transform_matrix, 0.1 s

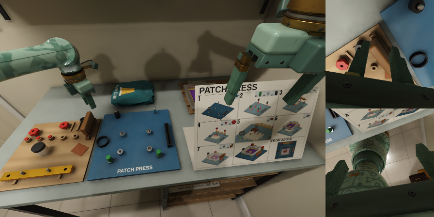R 374 -186 325, 0 0 -100, 1 -100 0, 110. L 569 314 120, 0 0 -100, -61 -79 0, 33. Base. Camera 175 2 490, 71 1 -71, 2 -100 0
right matrix: 1.000 0.010 -0.001 0.374 0.010 -1.000 -0.005 -0.186 -0.001 0.005 -1.000 0.325; gripper: 0.110
left matrix: 0.790 -0.613 0.005 0.569 -0.613 -0.790 0.003 0.314 0.002 -0.005 -1.000 0.120; gripper: 0.033
base: 0.000 0.000 0.000

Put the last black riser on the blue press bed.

right matrix: 1.000 0.010 -0.001 0.374 0.010 -1.000 -0.006 -0.186 -0.001 0.006 -1.000 0.325
left matrix: 0.678 -0.735 0.004 0.563 -0.735 -0.678 0.002 0.339 0.002 -0.005 -1.000 0.118
